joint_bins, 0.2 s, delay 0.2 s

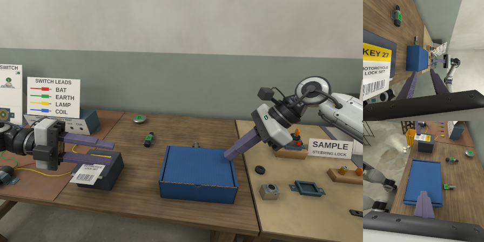R joints 76 35 -66 80 -77 80 -49, 539 -77 958, -2 58 -81, 100 2 -1, 0. L joints 80 81 -95 92 -15 61 0, 467 267 983, 23 -92 -32, 20 -27 94, 45. Torso joints 335. Base. Camera 158 13 1323, 82 12 -56, 15 -99 0

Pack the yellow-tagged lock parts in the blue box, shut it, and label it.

128 128 128 128 128 128 128 0 120 142 124 129 136 131 139 89 128 128 128 128
